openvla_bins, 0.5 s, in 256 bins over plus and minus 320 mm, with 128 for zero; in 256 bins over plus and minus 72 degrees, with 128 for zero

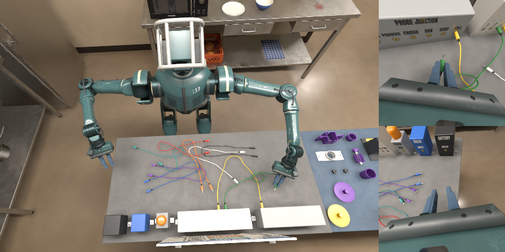R -420 205 1008, 24 88 41, -94 31 -13, 23. L 469 312 1035, -25 89 39, -92 -34 18, 11. Base. Camera 1159, -2 -45 -89

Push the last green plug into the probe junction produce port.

128 128 128 128 128 128 52 164 149 125 129 111 94 12 128 128 128
